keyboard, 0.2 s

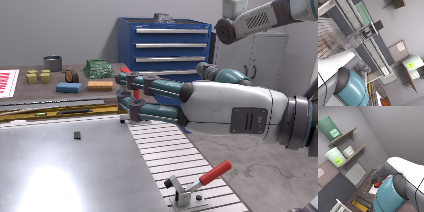R 48 -218 944, -70 39 -59, -65 -1 76, 119, tips 21 -14 152, 30 130 154, 6 130 155. L 20 112 397, -53 -3 85, 85 -7 53, 119, tips 21 13 152, 30 -130 154, 6 -130 154. Camera 354, 2 37 93, 100 -5 0

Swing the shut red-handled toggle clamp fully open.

L> a3 f8 w31 k9 q1 x10 thumb 0 -6 1 index 0 7 1 middle 0 7 0
